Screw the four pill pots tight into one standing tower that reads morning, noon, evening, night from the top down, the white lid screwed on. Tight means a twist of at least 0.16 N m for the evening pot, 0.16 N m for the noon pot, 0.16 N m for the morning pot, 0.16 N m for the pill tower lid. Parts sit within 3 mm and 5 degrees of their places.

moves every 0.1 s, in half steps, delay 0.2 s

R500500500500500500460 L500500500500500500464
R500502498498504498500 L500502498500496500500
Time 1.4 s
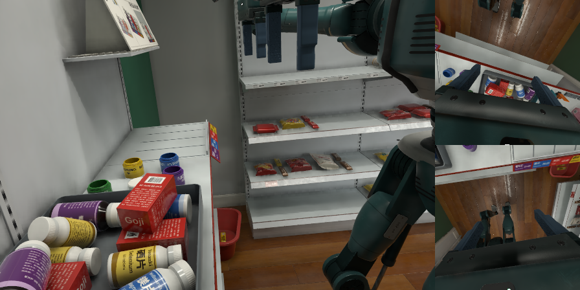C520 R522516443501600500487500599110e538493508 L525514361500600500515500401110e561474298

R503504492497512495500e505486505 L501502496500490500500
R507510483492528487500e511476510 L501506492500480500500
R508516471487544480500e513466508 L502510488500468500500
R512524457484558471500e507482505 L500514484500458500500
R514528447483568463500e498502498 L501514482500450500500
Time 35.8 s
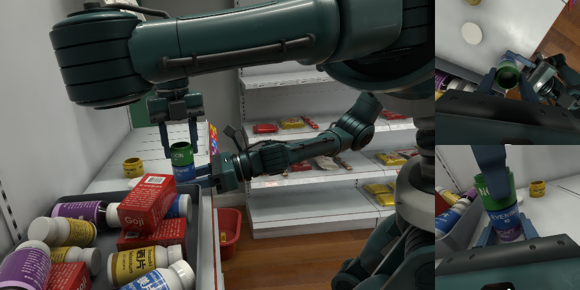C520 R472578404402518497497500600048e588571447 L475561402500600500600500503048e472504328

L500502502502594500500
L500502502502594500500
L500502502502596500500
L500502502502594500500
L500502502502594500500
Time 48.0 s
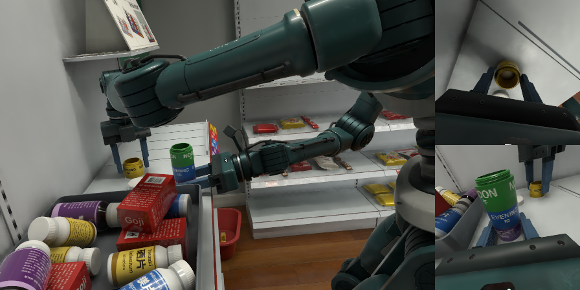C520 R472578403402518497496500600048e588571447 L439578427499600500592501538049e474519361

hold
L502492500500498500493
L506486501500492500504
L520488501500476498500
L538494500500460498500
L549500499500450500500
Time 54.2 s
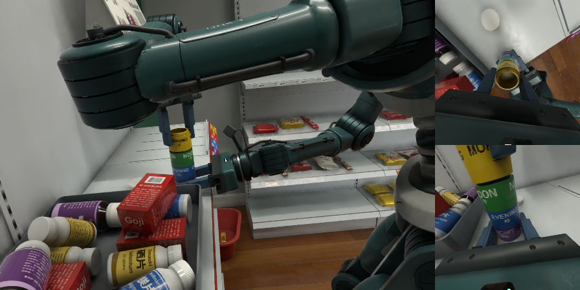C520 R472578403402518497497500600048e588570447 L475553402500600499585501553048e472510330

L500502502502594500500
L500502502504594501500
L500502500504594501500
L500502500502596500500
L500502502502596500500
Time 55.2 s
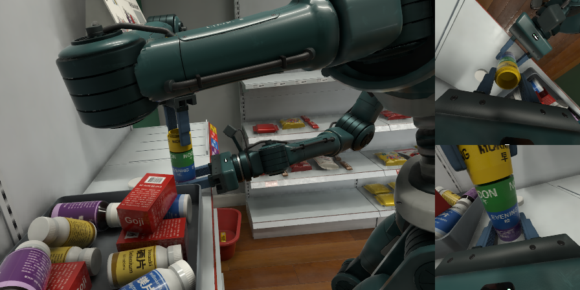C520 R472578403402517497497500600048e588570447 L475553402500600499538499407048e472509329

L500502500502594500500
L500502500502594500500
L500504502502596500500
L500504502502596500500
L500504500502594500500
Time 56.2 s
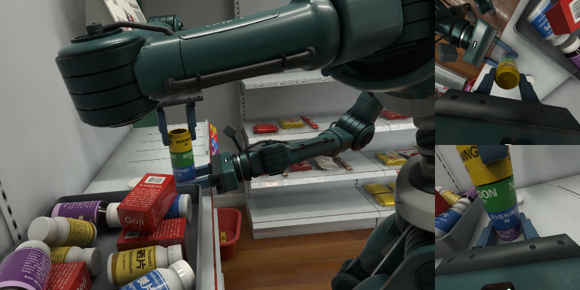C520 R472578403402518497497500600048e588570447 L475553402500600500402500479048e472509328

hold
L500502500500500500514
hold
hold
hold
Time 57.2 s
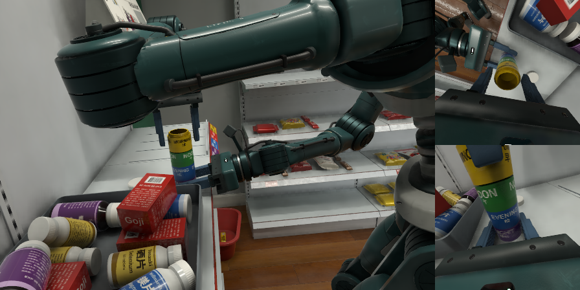C520 R472578403402518496496500600048e588570447 L475553402500600500406500466062e472509328

L500500500500406500500
L500500500500406500500
L500500500500404498500
L500500500500406498500
L500500498498406498500
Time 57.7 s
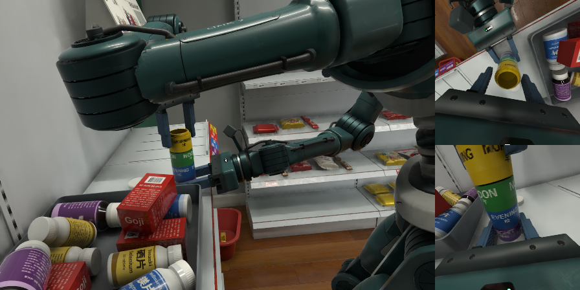C520 R472578403402518496496500600048e588570447 L475553402499600501454500411062e473510329

L500500500498406500500
L500500500500404500500
L500500500500404500500
L500500500500406500500
L500500500500406498500
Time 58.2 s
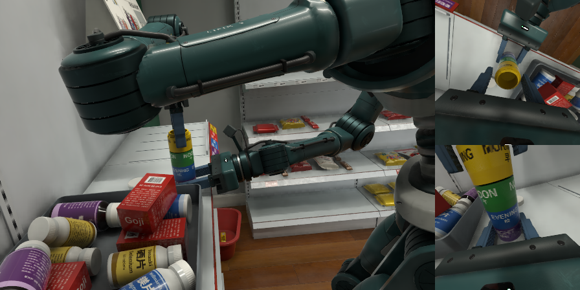C520 R472578403402518496496500600048e588570447 L475553402499600500546500411062e473511329

L500500500500404498500
L498500500498404500500
L500500500498406500500
L500500500500406500500
L500500500500406500500
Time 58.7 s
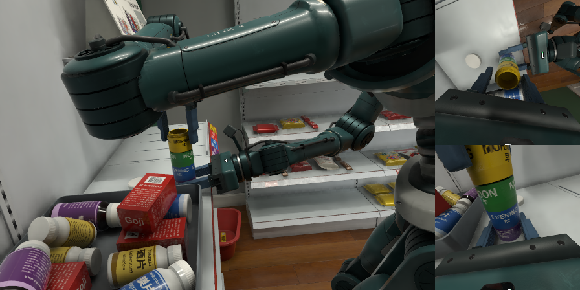C520 R472578403402517496496500600048e588570447 L475553402500600499598500478062e473513330

L500500500500404500500
L502500500500404498500
L502500500500406498500
L500500500500406500500
L500500500498406500500
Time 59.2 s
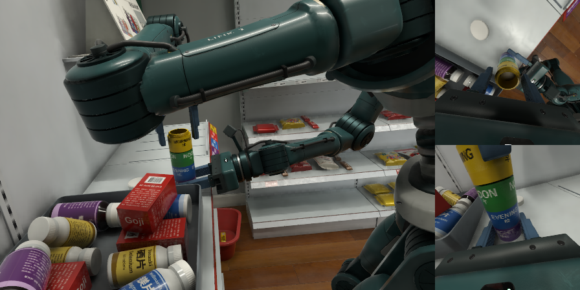C520 R472578403402518497496500600048e588570447 L475553402500600500584500554062e473514330

L500500500498404498500
L500502500500404498500
L500502500500404500500
L500500500500416500480
L500498500500452500500
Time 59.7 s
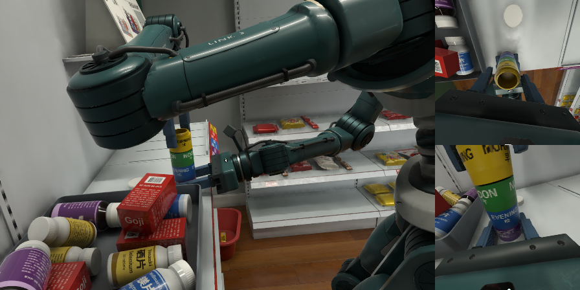C520 R472578403402518497496500600048e588570447 L475553402501600500513500599062e473516330

L500500500500484500500
hold
hold
hold
L500502500500510500493
L500502500500536500504
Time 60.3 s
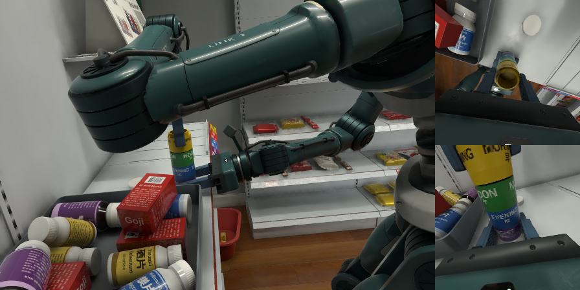C520 R472578403402518496496500600048e588570447 L475553402500600500483500598048e473516330

L500502500500564500500
L500502500500584500500
L500500500500592502500
L500500500500596502500
L498500500502596502500
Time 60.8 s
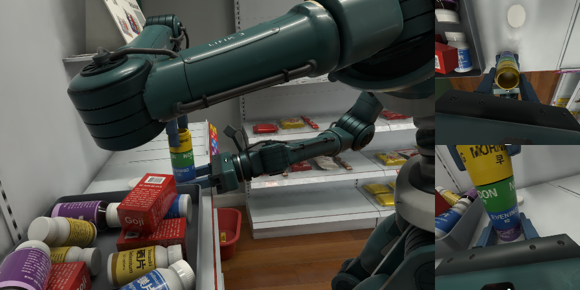C520 R472578403402517497497500600048e588570447 L475553402500600500548500588048e473515330

L498500500502594502500
L498502500500594502500
L500502500500596502500
L500502500500596502500
L500502500502594502500
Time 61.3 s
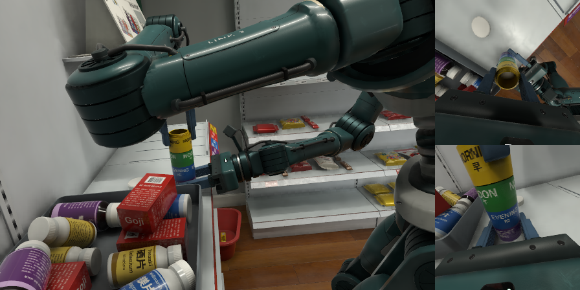C520 R472578403402517497497500600048e588570447 L475553402500600499598500520048e473514330

L498500500502596502500
L498500500502596502500
L498500502502594502500
L498500502502594502500
L500502502502596502500
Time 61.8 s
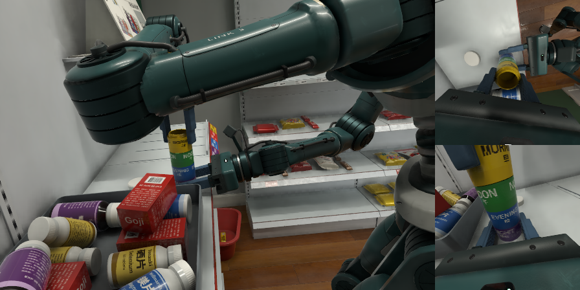C520 R472578403402517497497500600048e588570447 L475553402501600499583499445048e473514330

L500502502504596503500
L500502502504596503500
L500500502504592503500
L500502502502586500500
L500502502502578500500
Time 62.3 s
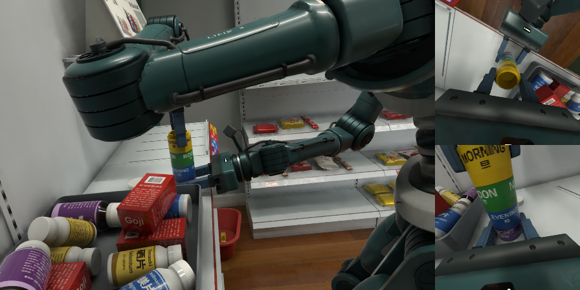C520 R472578403402517497497500600048e588570447 L475554402499600499504499400048e473513330

L500502500502566500500
L500502500504552501500
L500502500502540500500
L500502502502528500500
hold
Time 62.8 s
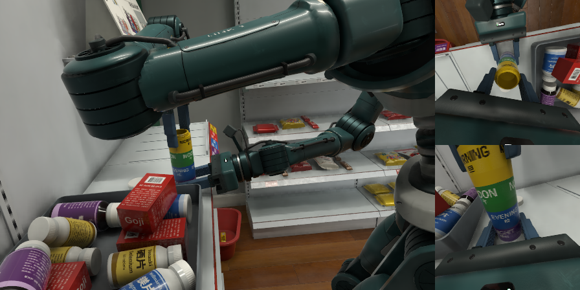C520 R472578404402518498498500600048e588570446 L475554402499600500460500408049e473512329

hold
R498500498498494500500 L500500500500500500515
R498500498498492500500
hold
hold
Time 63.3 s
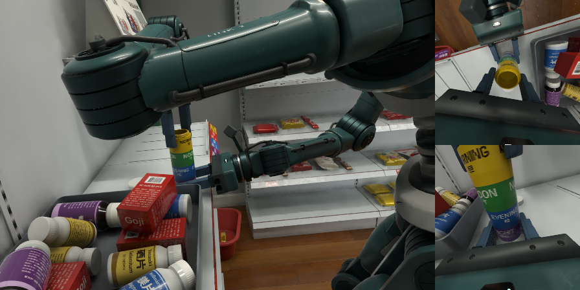C520 R472578403402517495495501600048e588570447 L475554402499600500456500410063e473512329

R502502500500502500500 L500498500500502500510
L500488500500504500500
L498474500502506498500
L481464503
L460464508500498500500
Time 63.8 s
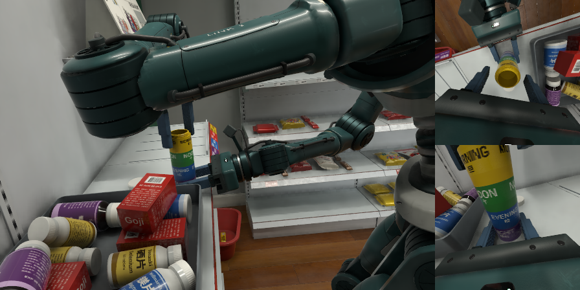C520 R472578403402517496496500600048e588570447 L475551402500600501453500412074e473511329

L445490514500484500500
L439524515500464500500
L448536510500434500500
R500500502500500500500 L465528507500408500500
L475522506500394500500
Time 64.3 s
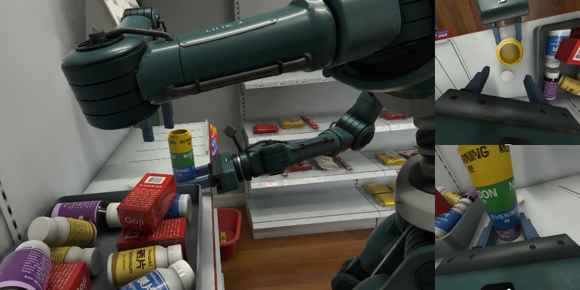C520 R472578403402517496496500600048e588570447 L462551405500600501478501402074e472511332

L475520506500392500500
L475522504500392498500
L477524505500392498500
L477524505500392500500
L479524505500394500500
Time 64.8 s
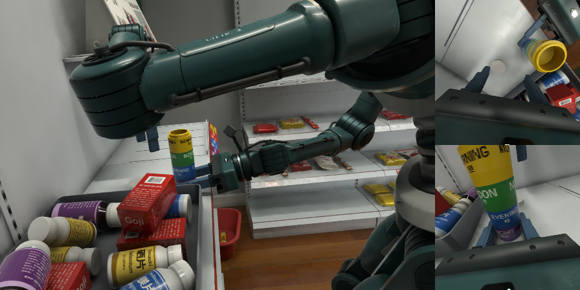C520 R472578403402517496496500600048e588570447 L455557406500600500576500435074e472514335

L479524505500392500500
L479524505500394498500
L479526503500392498500
L481526503500394500500
L483528504498396500500
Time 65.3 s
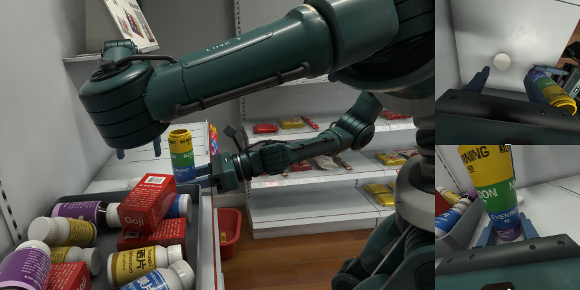C520 R472578403402517496496500600048e588570447 L450563407500600500598500517074e473518337

L487526504500402500500
L491520503500424500500
L496514499500450500500
L498506500500476500500
L500502500500492500500
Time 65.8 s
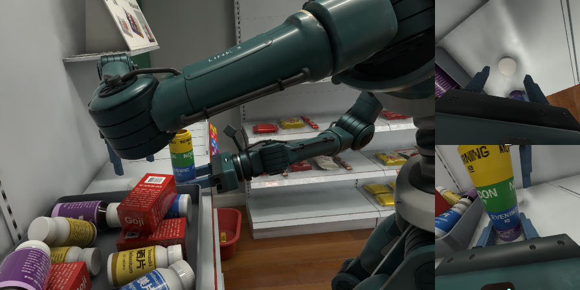C520 R472578403402517496496500600048e588570447 L447569408499600500557501582074e474522339

L500500500
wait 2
L500508500500500500500
L500516500500498500497
L500528500500496500507
L500534500500496500495
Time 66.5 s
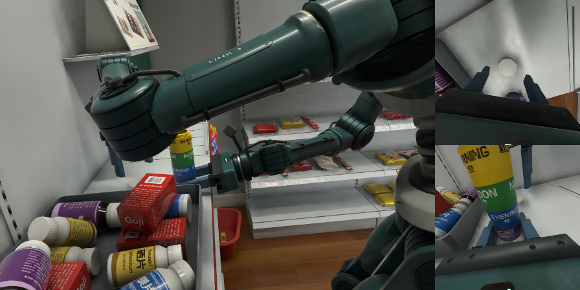C520 R472578403402517496496500600048e588570447 L447570408499600500556501583073e474523339

L500536500
L500534500
L500526500
L500516500500500500476
L500508502
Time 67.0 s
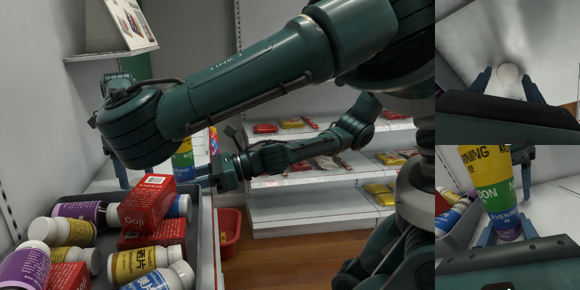C520 R472578403402517496496500600048e588570447 L447579408500600499554501584066e475526339

hold
hold
L500498500500498500500
L500488500500488498492
L500472500500476498500
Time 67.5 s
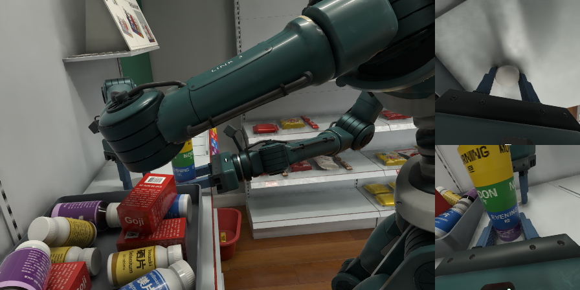C520 R472578403402517496496500600048e588570447 L447580408500600499554501584049e475526340

L500450498500460500500
L502436498500448500500
L504430501500444500500
L508434499498446500500
L512438500498446500500
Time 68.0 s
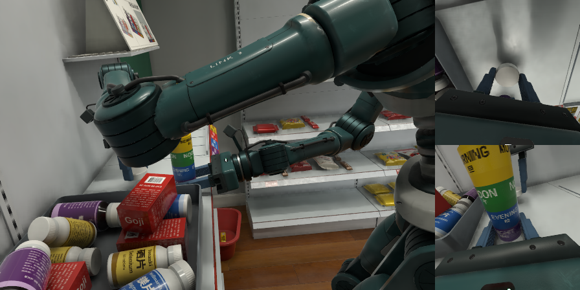C520 R472578403402517496496500600048e588570447 L447567408500600500519500598049e474523339

L518442501500446498500e492472501
L526442502500448498500e491462495
L532446501498448500500e491458493
L540450500498446500500e491452491
L546454501500444498500e493454491
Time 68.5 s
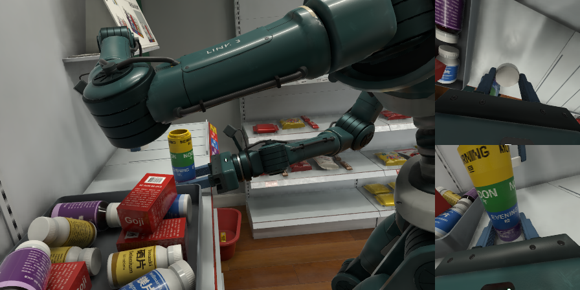C520 R472578403402517496496500600048e588570447 L452553408500600500475500597049e472515339

L558458503500440498500e496452489
L568466502498434498500e497458495
Re498506498 L579476502498428498500e498474498
L583488502500428498500e498480500
L564502503500442500500e498480500
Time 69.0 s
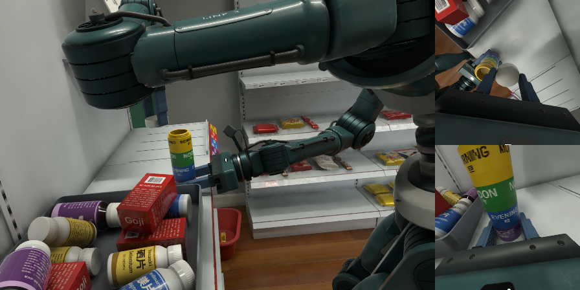C520 R472578403402517496496500600048e588570447 L467542409500600500427500569049e471504337

L538510502500462498500
L518510503500480498500
hold
hold
hold
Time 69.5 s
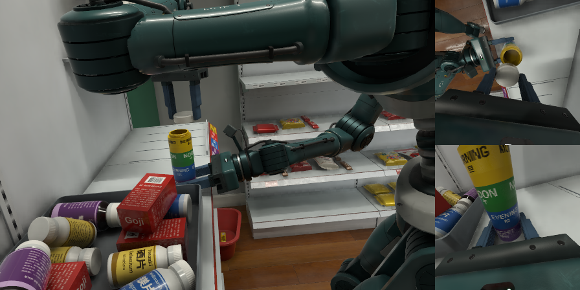C520 R472578403402517496496500600048e588571447 L479543409500600500407500536049e471502337

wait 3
L494502489
L489506478
L486508472
L484510471
L487510478
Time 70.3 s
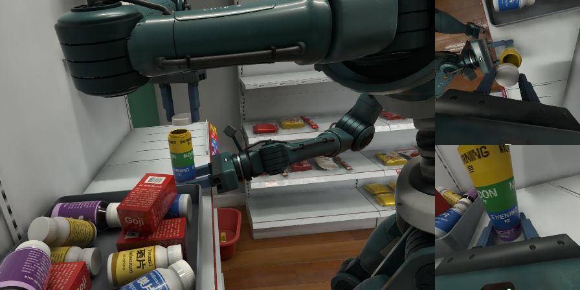C520 R472578403402517496496500600048e588571447 L477544405500600500407500537049e471502333

L492510485
L495510493
L498510498
L500510500
L500508500
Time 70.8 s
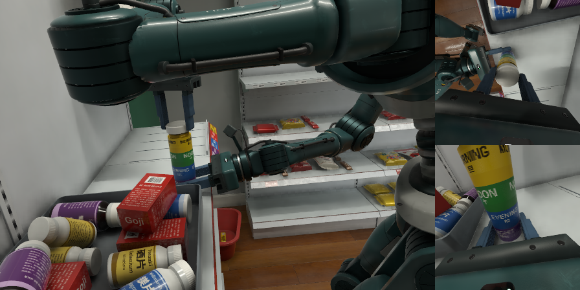C520 R472578403402517496496500600048e588571447 L475547402500600500407500536049e472503329

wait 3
L500502500
L500504500
hold
L500504500500506500500
L500504500500532500500
L500504500500560500500
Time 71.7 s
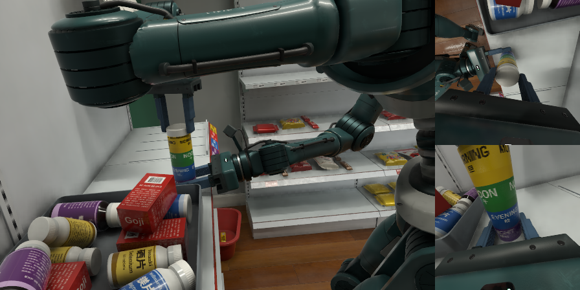C520 R472578403402517496496500600048e588571447 L475548402500600500407500538049e472504329

L500504500500580500500
L500502500500592502500
L500502500500596502500
L498502502500596500500
L498504502500596500500
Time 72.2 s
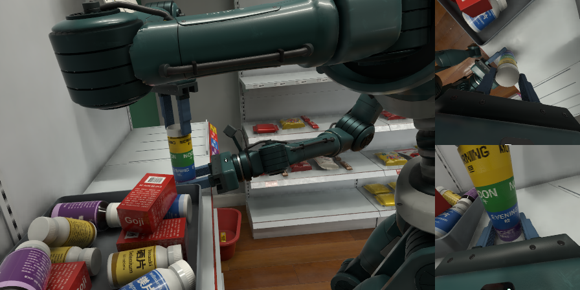C520 R472578403402517496496500600048e588571447 L475548402500600500454500589049e472504329

L500504500502596502500
L500502500502596502500
L500502500502594502500
L500502502502594500500
L500502500502594500500
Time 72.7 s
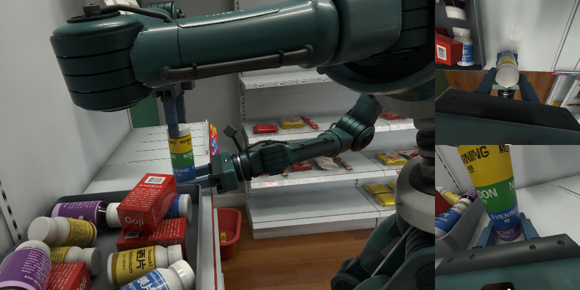C520 R472578403402517496496500600048e588571447 L475548402500600500539500592049e472505329

L500502500500594502500
L500502500502596502500
L500502502502596500500
L498502500500596500500
L500502500500594502500
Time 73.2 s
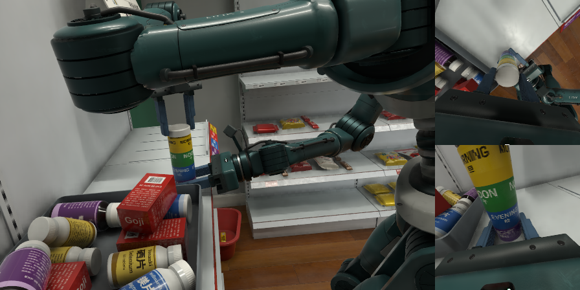C520 R472578403402517496496500600048e588571447 L475548402500600500596500529049e472506329

L500502500502594502500
L500502500502594500500
L498502500500594500500
L498502502500596502500
L500502500502596502500
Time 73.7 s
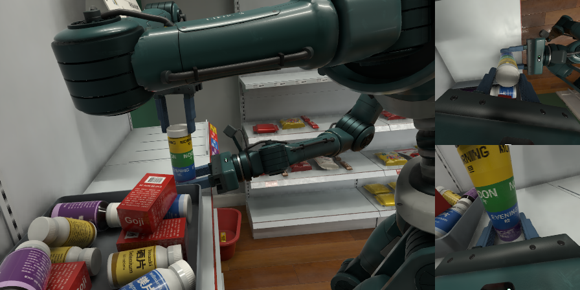C520 R472578403402517496496500600048e588571447 L475548402501600500584499446049e472506329

L500502500502596502500
R500500498 L498502500502594500500
L498502500502594500500
L500502500502596500500
L500504500502596502500
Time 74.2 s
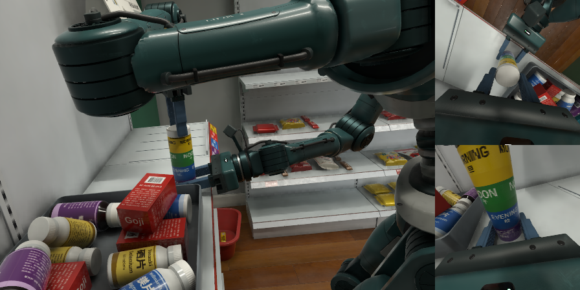C520 R472578404402517496496500600048e588571447 L475548402501600499513499401049e472506330

L500504502502594500500
L500504502502596500500
L500502500502596500500
L500502500502594500500
L500504500502594498500
